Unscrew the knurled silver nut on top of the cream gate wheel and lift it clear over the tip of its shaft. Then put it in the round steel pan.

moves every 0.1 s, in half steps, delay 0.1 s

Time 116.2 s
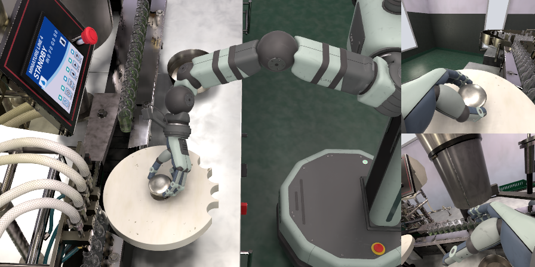C552 R499751567471536411405502532081t513490603i518589604m503590605r489590602e591729647 L471786432441564451436500577047t514491605i521428606m504433606r492464547e541732484

L508494494499530498500t499501500m501499500
L508494491500552500500t499502500i500498500m501497500e539418456
L508496491503572500500t499507500i500494500m501491499r500501502
L508498491503586500500t499507500i500495500m502491499r500502505
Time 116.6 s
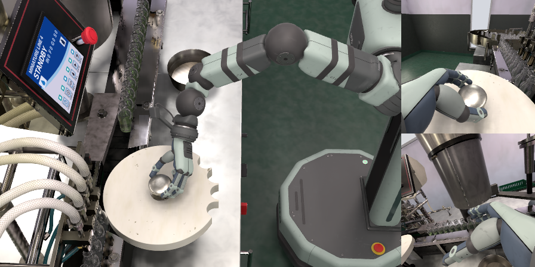C552 R499752567471536411405503532081t513490603i518589604m503590605r489590602e591729647 L471785432432564465455501589051t513493605i521427605m504431606r492464547e545720478

L507502492502590499500i499498500r500502506
L504506492504588499500t500501500m501498500r500501505
L498504491504586499500i499502500m500501500r500501504
L498500491503588500500i500501500e552512386
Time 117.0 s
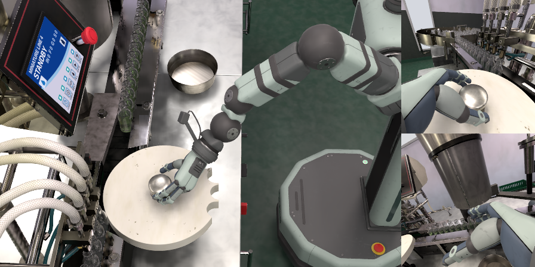C552 R499751567471536411405502532081t513490603i518589604m503590605r489590602e591729647 L472786431425565514518500598064t512499605i520423606m506422605r492466553e560706457

L495496491501590502500t500499500
L494494492501592504500
L494498492500590503500
L497498493498582501500
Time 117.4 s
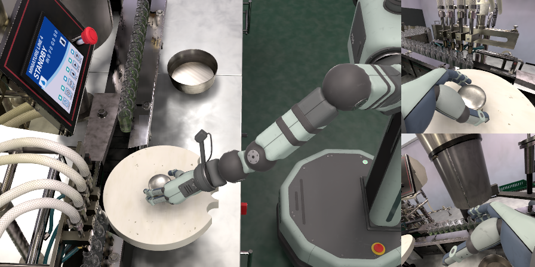C552 R499751567471536411405502532081t513490603i518589604m503590605r489590602e591729647 L471785431448564557574499568062t513498605i520424606m505423605r492467555e568713434

L499498496500566500500
L500500497500548500500
L503500497498528501500
hold
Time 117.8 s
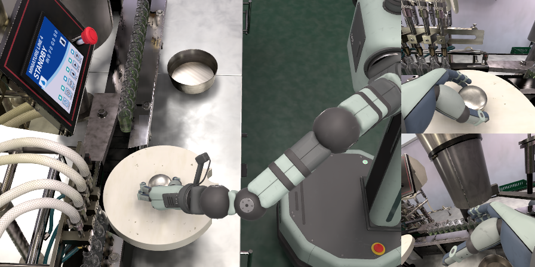C552 R499752567471537412405502532081t513490603i518589604m503590605r489590602e591729647 L471785431482564575597500524061t513498605i520424606m505423605r492467555e563731425

hold
hold
L501498502
hold
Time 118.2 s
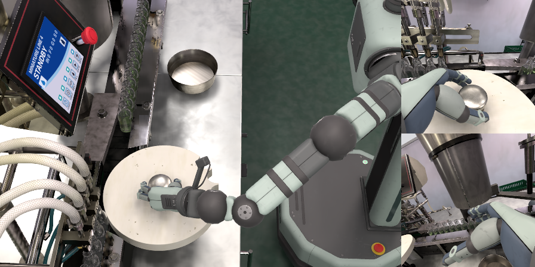C552 R499751567471536411405502532081t513490603i518589604m503590605r489590602e591729647 L471785431485564575598500519061t513498605i520424606m505423605r492467555e563734424

Lt500498500i500502500m500503500
Lt500495500i500505500m500505500
L501496502500498500500t500491500i500508500m500505500
Lt500496500i500504500m500505500
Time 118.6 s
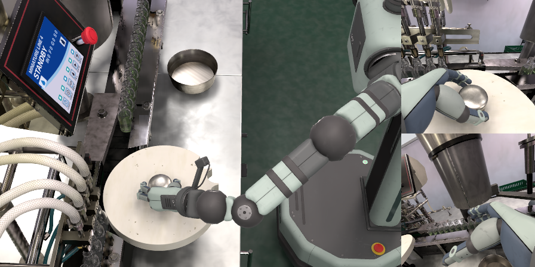C552 R499751567471536411405502532081t513490603i518589604m503590605r489590602e591729647 L471786430485564575598500520058t513496605i520425606m505426605r492467555e563734424

L504496502500496500500t500501500i500504500m500505500
L504498502500490500500t500499500i500501500m500501500
L504498505500480500500t501486499i499506499m500505499r500499499
L507498505500458500500t502474496i499511499m500510498r500500497
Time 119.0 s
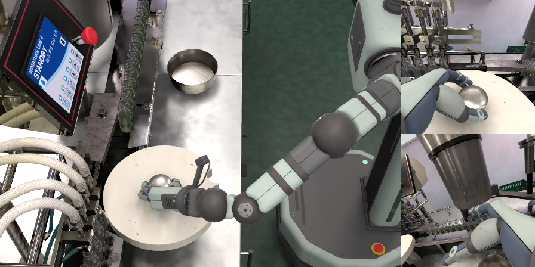C552 R499751567471536412405502532081t513490603i518589604m503590605r489590602e591729647 L471785431482564574597500524052t512495605i520430606m505430605r492467555e563731424

L509496505500438500500t503468494i499514498m500514497
L511498507499424498500r500500498
L509498508499416498500i499516498m500515497r500500498
L509498508497412500500t502473494m500512497r500500498
